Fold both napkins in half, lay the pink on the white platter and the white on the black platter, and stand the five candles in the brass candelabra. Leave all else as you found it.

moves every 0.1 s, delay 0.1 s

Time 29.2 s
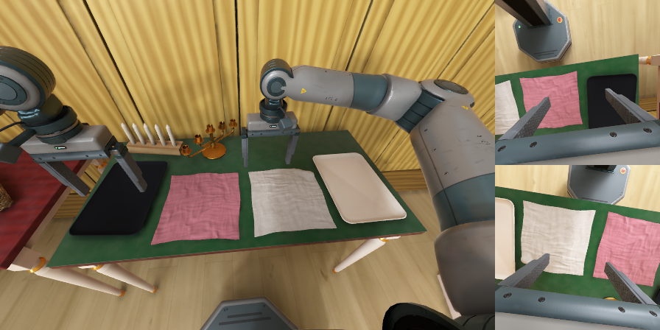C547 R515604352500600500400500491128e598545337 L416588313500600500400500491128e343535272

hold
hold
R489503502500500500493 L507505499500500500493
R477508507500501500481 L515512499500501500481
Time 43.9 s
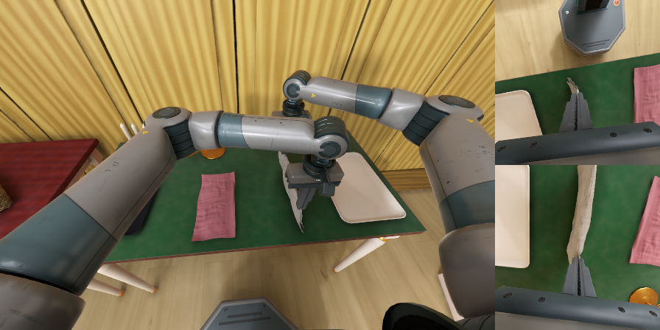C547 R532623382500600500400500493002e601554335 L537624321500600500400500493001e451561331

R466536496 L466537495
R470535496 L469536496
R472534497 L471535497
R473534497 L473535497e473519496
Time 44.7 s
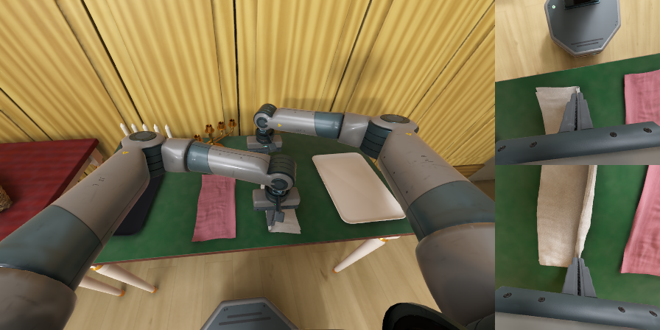C547 R512648381500600500400500493003e584568338 L517648319500600500400500493001e432575329

R487508498501500500505 L487508498500499500521
R482500497 L483500499
R476496497501500500506 L477496497500500500506
R473489497500500500500 L473489497
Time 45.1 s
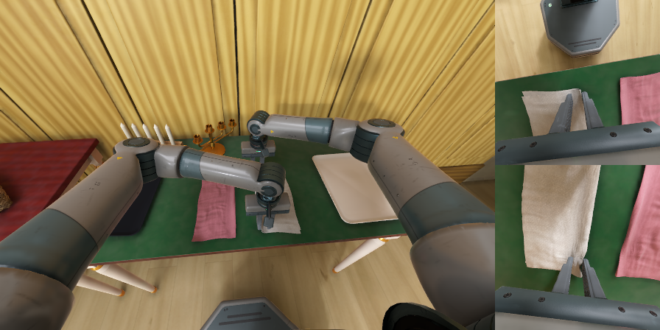C547 R508652380500600500400500493022e581570339 L512652319500600499400500492022e429577328

R476484498 L476484498
R485485498 L484485499
R493491498
hold
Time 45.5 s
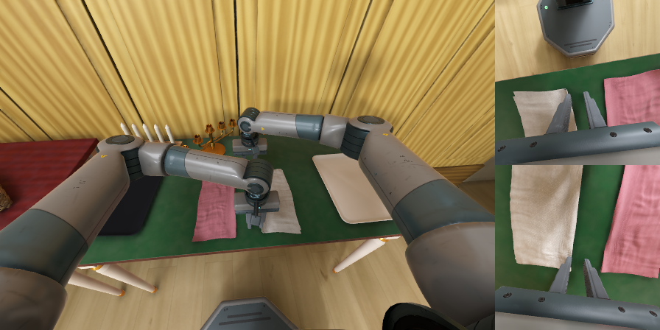C547 R500648380500600500400500493028e575568341 L504648318500600500400500493028e420574328

hold
hold
hold
hold
L499499498
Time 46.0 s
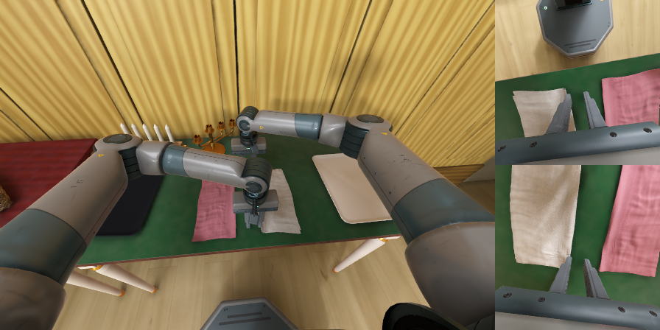C547 R499647380500600500400500493028e574568341 L504647318500600499400500493028e420574328

hold
L499500498
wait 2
R494487497500500500516 L493488498500500500515
R485478495500500500517 L484478497500500500517
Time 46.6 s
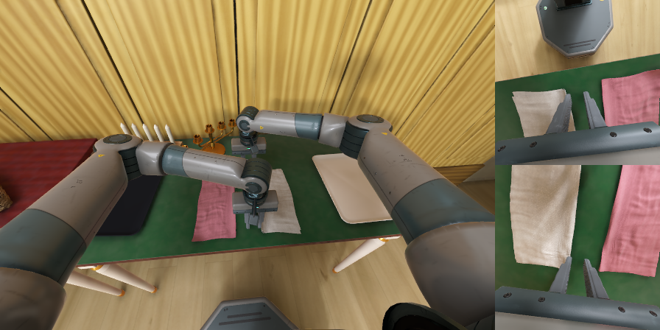C547 R499647380500600500400500493033e574568341 L504648318500600499400500493028e420574328

R469477490 L467478495e467482497
R456487485500501500500 L454487492501501500500
R454497484 L451497492
R461501487500502500500 L459501493500501500500
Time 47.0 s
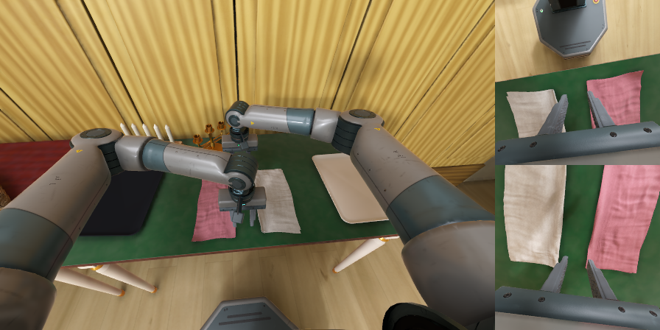C547 R487641376500600500400500493045e565565342 L491641316500600500400500494045e407569326

R477502492 L475501496
L489501497
hold
hold
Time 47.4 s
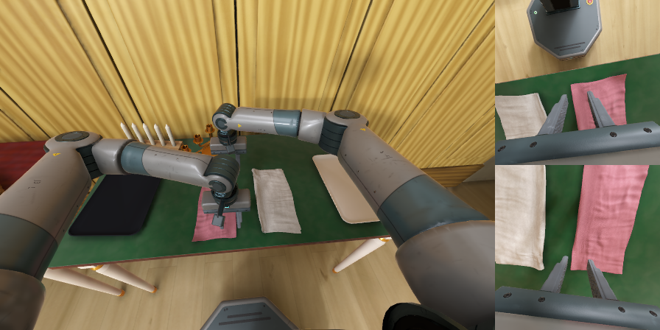C547 R481642374500600500400500495045e560565342 L484642315500600500400500494045e401569323

hold
hold
hold
R502510502 L503513501500501500500
R503520506500499500500 L505525502
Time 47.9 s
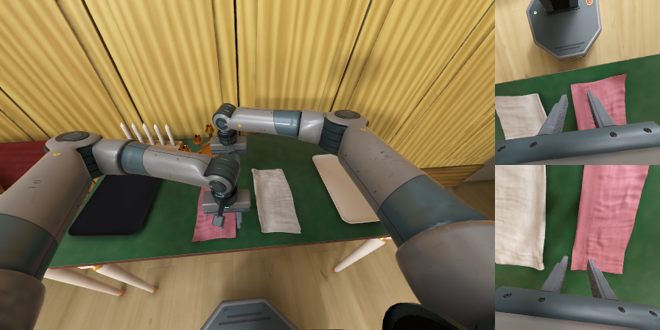C547 R481642374500600500400500495045e560566342 L484642315500600500400500494045e401569323

R504527506 L505531501
R503525505 L503526501
R502522502 L502519500
R500518500501500500489 L501514499501500500488
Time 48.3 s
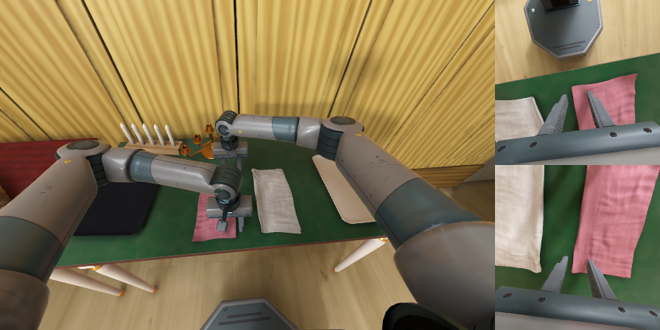C547 R482650376500600499400500494045e559570341 L486652316500600499400500495045e402574322

R498512499 L498508499
R495505499501500500489 L495503499500500500488
R493501499 L492500499500500500500
R492500498500501500490 L492501498500500500490
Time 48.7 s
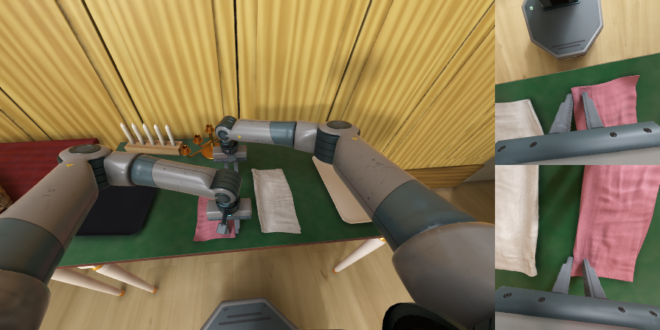C547 R481655377500600500400500494023e558572341 L485654316500600500400500495022e402577322

R491500498500501500490 L491500498
R492500499500501500494 L491501499500501500494
R492500499500500500494 L491501499500501500494
R492500499500500500495 L492501499
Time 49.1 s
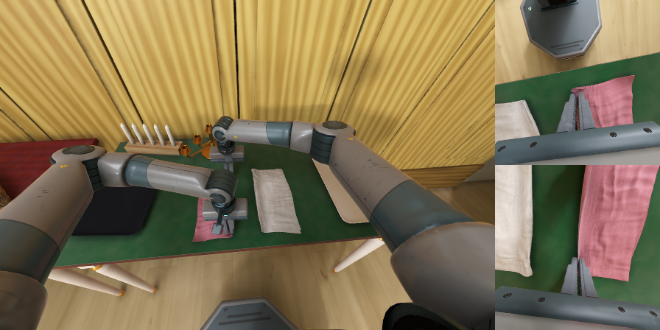C547 R478655376500600500400500495004e554572341 L482654316500600500400500496006e398577320

L494500498
R496499499 L496499499
hold
hold
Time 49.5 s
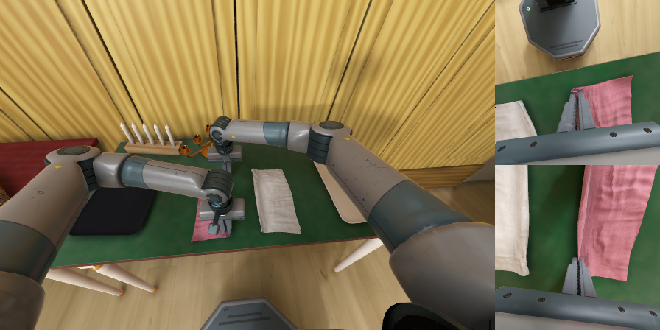C547 R477654376500600500400500495002e553572341 L480654316500600500400500496006e396576320

hold
hold
R502485501 L501485500e502487504
R503469502 L503470501
R504449504 L505451504500500500495
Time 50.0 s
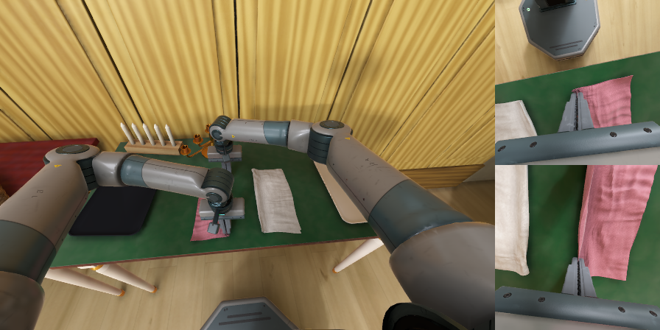C547 R477651377500600500400500495002e554570341 L480651316500600500400500496003e397573321

R506440505 L508441505
R510436510 L512436511500499500500
R514437515500498500500 L518437516500498500500
R520442522500497499500 L524442522500497500500
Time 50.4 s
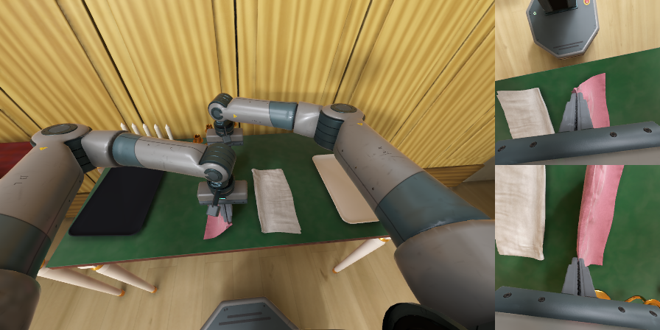C547 R480630380500600500400500494002e557558343 L484630320500600500400500495002e400560325

R523447526500496500500 L528448527500496500500
R522457525500497500500 L528457525500497500500
R518467521500497500500 L523467521500497500500
R511480512 L514480512
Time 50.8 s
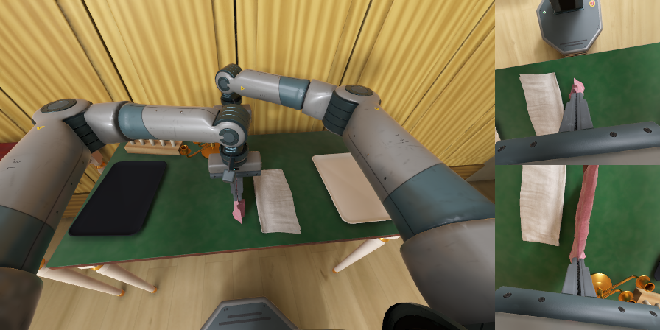C547 R487614388500600500400500490002e559549344 L493614328500600499400500491002e408550328

hold
R501497500
hold
hold
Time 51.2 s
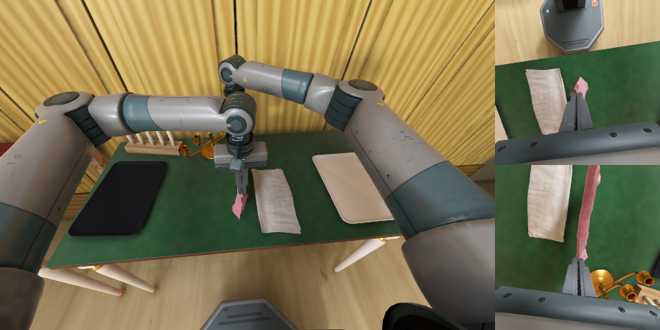C547 R488612390500600500401500489002e560548344 L494612330500600500400500490002e410548329

hold
hold
hold
R501500499
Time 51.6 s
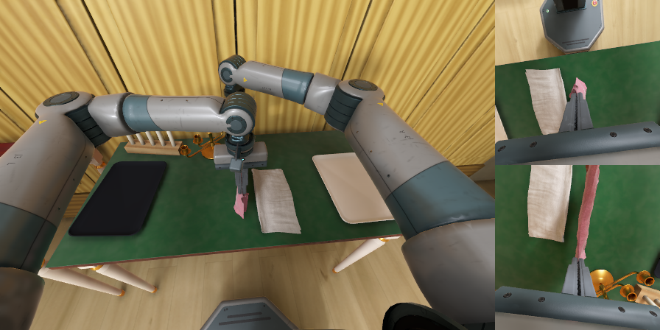C547 R488612390500600500401500489002e560548344 L494612330500600500400500490002e410548329

hold
hold
hold
hold
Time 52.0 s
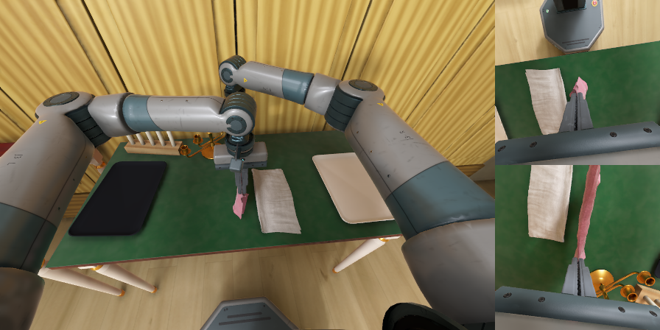C547 R488613390500600500401500489002e560548344 L494612330500600500400500490002e410548329

hold
B500499500
B500493500
B500484500
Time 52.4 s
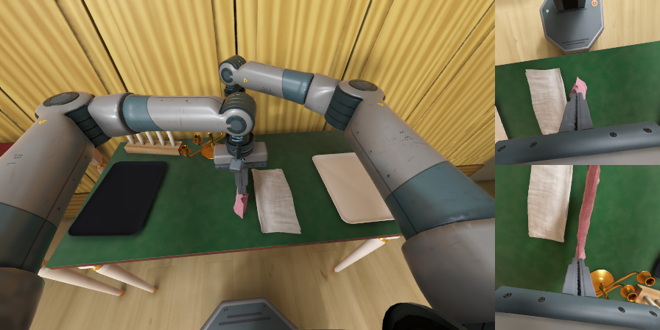C547 R488613390500600500401500489002e560548344 L494612330500600500400500490002e410548329

B499472500
B499462500
B499453500
L503499499 B499445500
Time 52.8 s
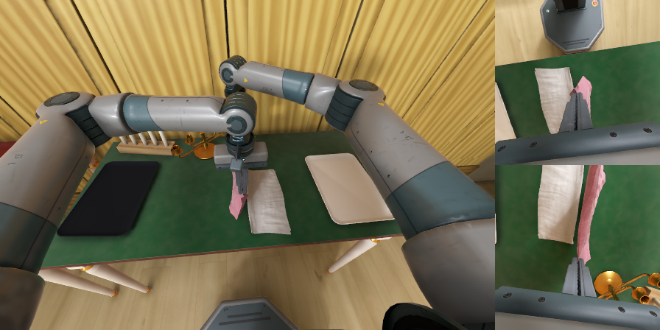C547 R489612390501600500401501489002e559548344 L495612330501600500400501490002e408548329

R500499499 B499438501
B499433501
B498430501
B498428500
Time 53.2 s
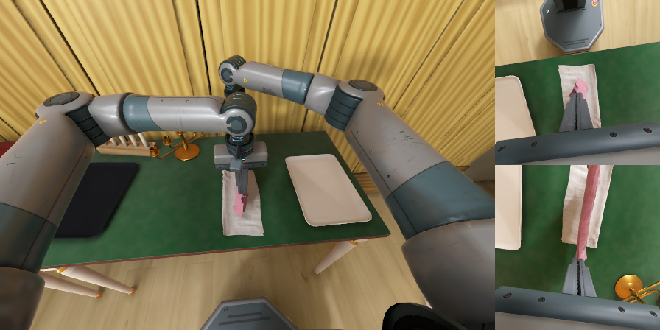C547 R488613390500600500401500489002e560548344 L494612330500600500400500490002e410548329

B498427500
B499429500
B499432500
B499437500
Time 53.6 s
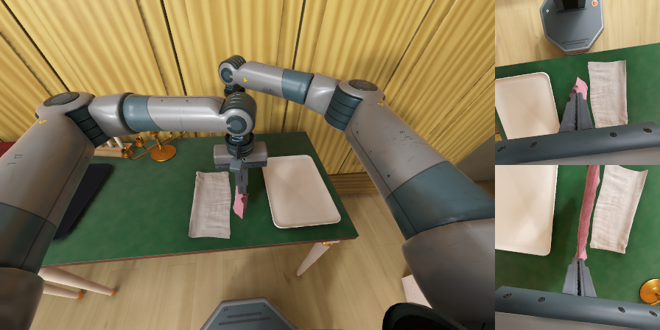C547 R488612390500600500401500489002e559548344 L494612330500600500400500490002e409548329

B498443501
B499450501
B499459500
B500469500
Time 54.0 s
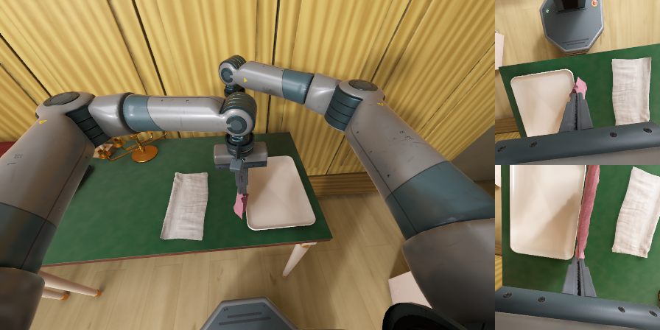C547 R488612390500600500401500489002e559548344 L494612330500600500400500490002e409548329

B499480500
B500490500
hold
hold
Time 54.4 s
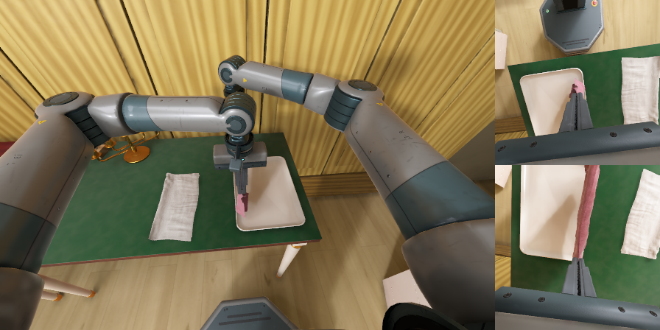C547 R487612390500600500401500489002e558548344 L494612330500600500400500490002e409548328

hold
hold
hold
hold
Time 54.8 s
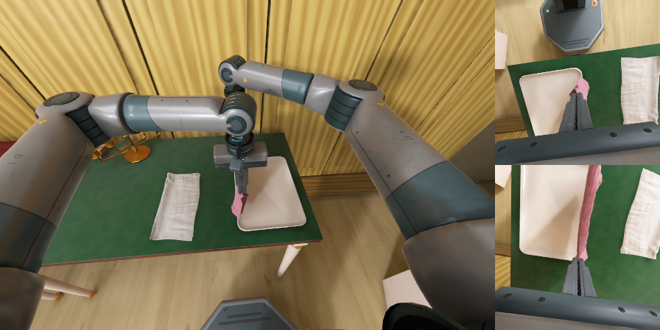C547 R488612390500600500401500489002e560548344 L494612330500600500400500490002e410548329

hold
hold
hold
hold
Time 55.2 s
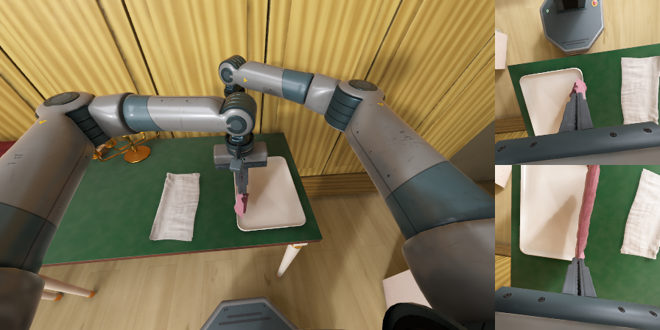C547 R488612390500600500401500489002e560548344 L494612330500600500400500490002e410548329

L500499499
hold
hold
hold
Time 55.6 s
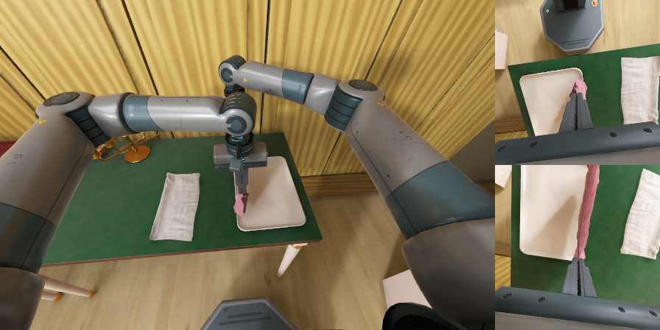C547 R488612390500600500401500489002e560548344 L494612330500600500400500490002e410548329

hold
hold
hold
hold
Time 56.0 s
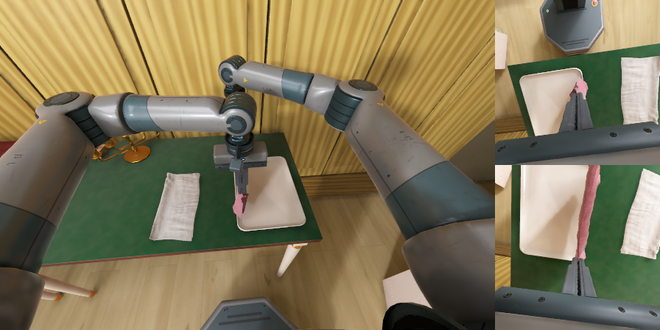C547 R488612390500600500401500489002e560548344 L494612330500600500400500490002e410548329

hold
hold
hold
hold
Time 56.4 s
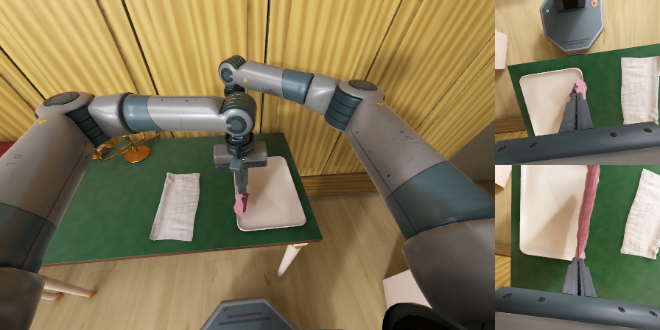C547 R488612390500600500401500489002e560548344 L494612330500600500400500490002e410548329

hold
hold
hold
hold
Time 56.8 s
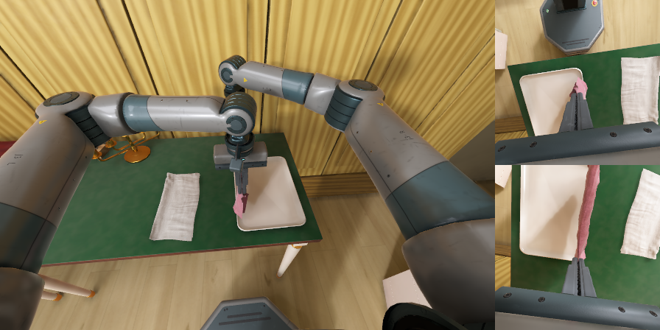C547 R488612390500600500401500489002e560548344 L494612330500600500400500490002e410548329

hold
hold
R507510499 L507510499
R516521500 L516522500
R529534501 L529535501
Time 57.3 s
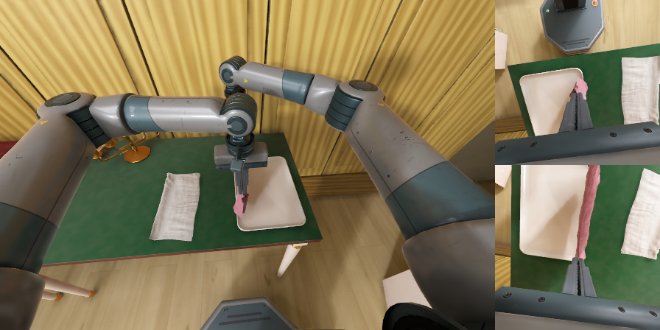C547 R490615390500600500401500489002e562549344 L496615330500600500400500490002e412550329

R539539503500501501500 L538539503501499501500
R546539503 L546539503
R549536503 L548536503
R545531503 L545532503
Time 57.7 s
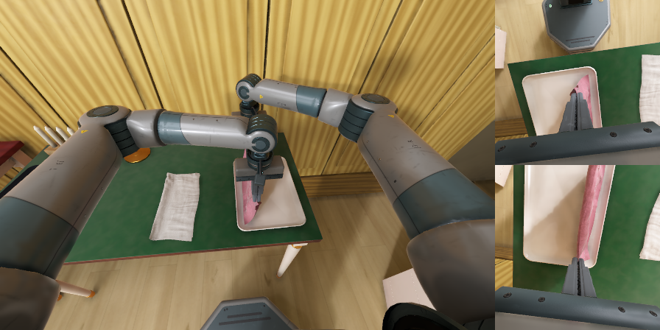C547 R504629391499600500400499490002e574557342 L510629331499600500401499490002e426559331

R539528502 L539528503
R531524502 L531525502
R526522502500500499500 L526522502
R523521502 L522521501
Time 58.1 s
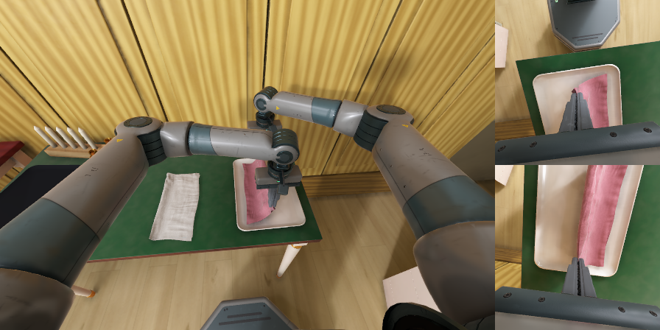C547 R516638393499600500400499490002e583562340 L522638332499600500401499489002e438565331

R521520501 L522520502
R522521501 L521520501e521511497
R521520501 L521521501
R520520501 L520520501
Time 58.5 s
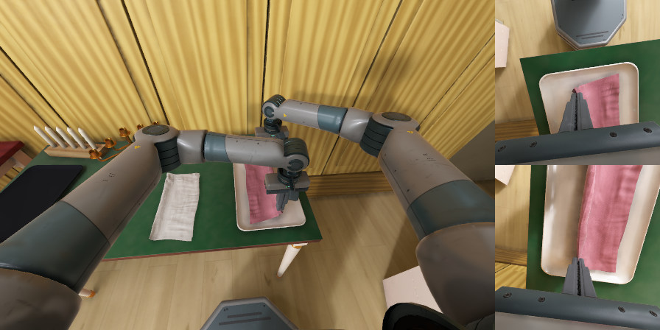C547 R524645394500600500400500490002e587565338 L530646333499600500401499490002e446569330

R518518501500500500516 L518518501500500499516
R515512501 L514511501
R512504501501500500504 L511505500500500499504
R516499500 L516499501
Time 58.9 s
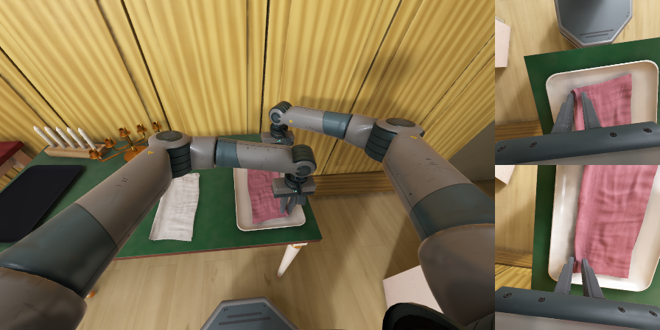C547 R529651394499600500400499490022e591568336 L535651334499600500401499490022e452572329

R523496500500500500506 L523496501501500500506
R526489501500500500500 L526489502
R523484501 L524484501
R514485501 L514485500
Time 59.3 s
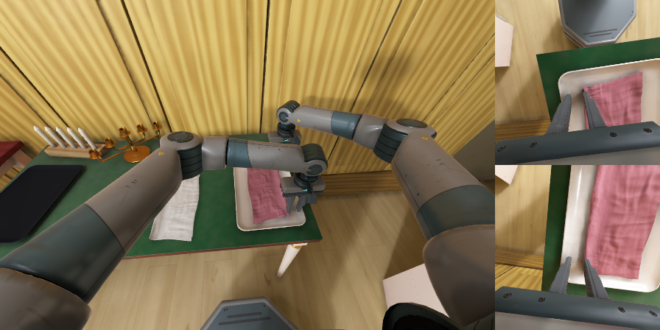C547 R537648395499600500400499490028e596566335 L543648335499600500401499490028e459571328

hold
R500496499 L500497499
hold
hold
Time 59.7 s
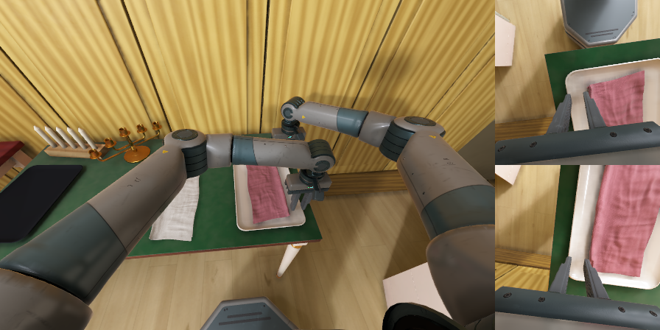C547 R539646395499600500401499490028e598565334 L545646335499600500401499490028e461570328

hold
hold
R498498499
L498499499
hold
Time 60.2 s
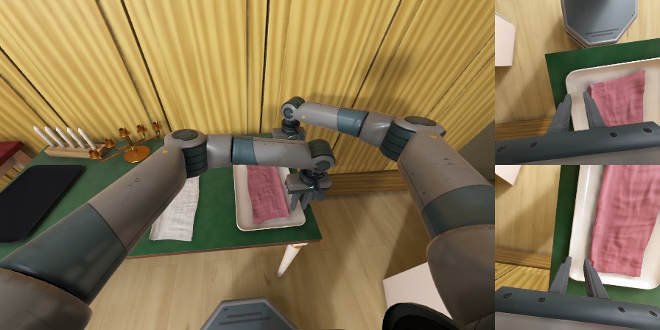C547 R539646395499600500401499490028e598565334 L545646335499600500401499490028e461570328

hold
hold
R489490496500500500513 L489490496500500500513
R478483492500500500517 L477482493500500500517e477488507
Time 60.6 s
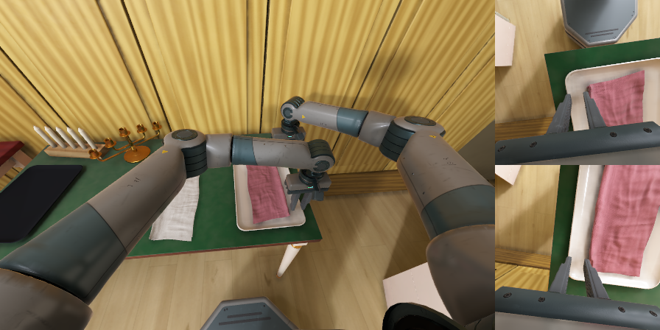C547 R539646395499600500401499490028e598565334 L545646335499600500401499490029e460570328

R461480487 L461480489
R451486483 L449486486500501499500
R443493481500501499500 L442494484
R442498481 L439499483499502500500
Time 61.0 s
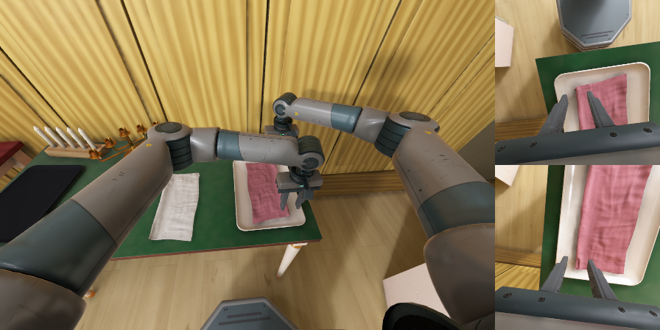C547 R526641391499600500401499490045e590563338 L532641331500600501400500490045e444567331

R441501481 L439501482
R442501481500501500500 L439502482e442501496
R442502481 L439502482499501501500e442499494
R445501481500502501500 L442502483e445498492
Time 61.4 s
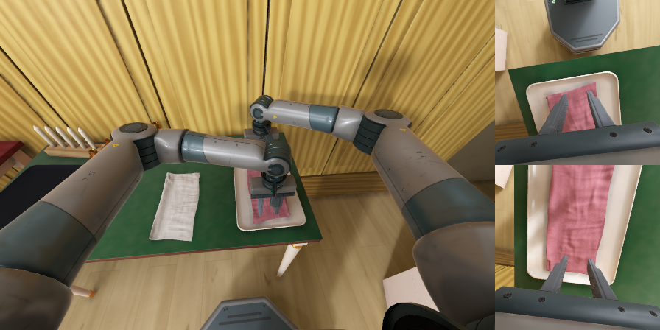C547 R506641385500600500400500492045e576564341 L511641326500600501400500492045e424567330

R454502484 L451502486
R466500488 L464501489
R481500493 L480500493500501501500
R492499496
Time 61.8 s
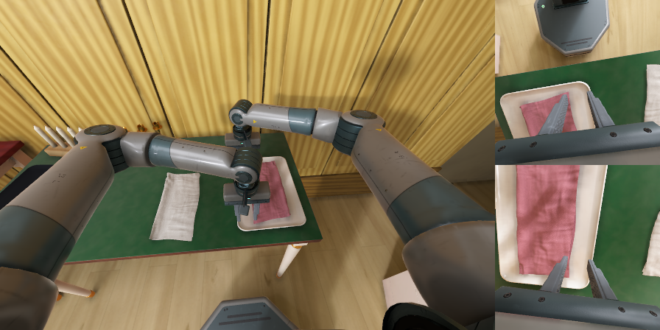C547 R493642380500600500400500493045e568565342 L497642322500600500400500492045e413567328

hold
R500499499
hold
B500501500
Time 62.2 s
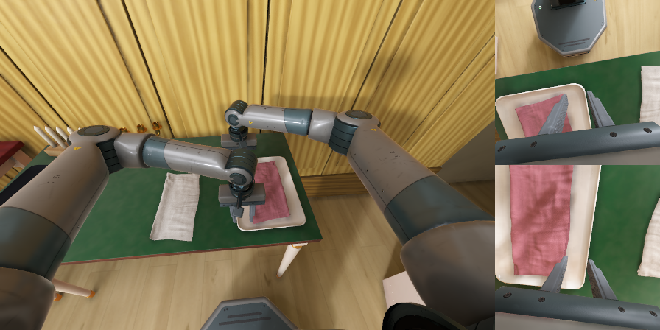C547 R490642379500600500400500493045e566566342 L494642321499600500400499493045e411567327

B500506500
B500516500
B500528499
B500540499
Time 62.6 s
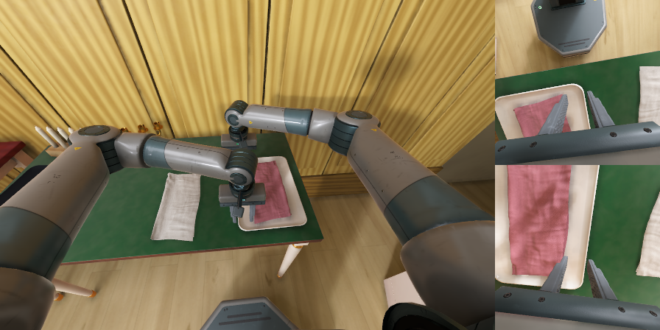C547 R489642379499600500400499493045e563566342 L494642321499600500400499493045e408567327

B500549500
B500558500
B500564499
B500568499
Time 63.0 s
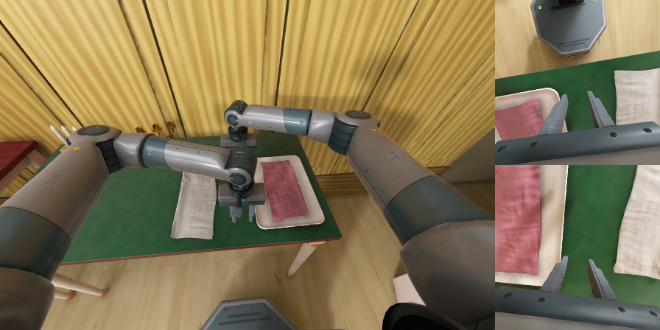C547 R490642379499600500400499493045e562566342 L494642321499600500400499493045e407567327

B501570499
B501570500
B500568499
B500564500
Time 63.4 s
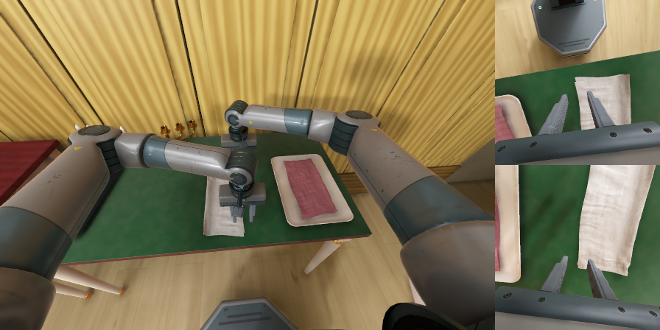C547 R490642380500600500400500493045e563566341 L495642321499600500400499493045e408567327

B500558500
L501499499 B500550500
B500540499
B500530500
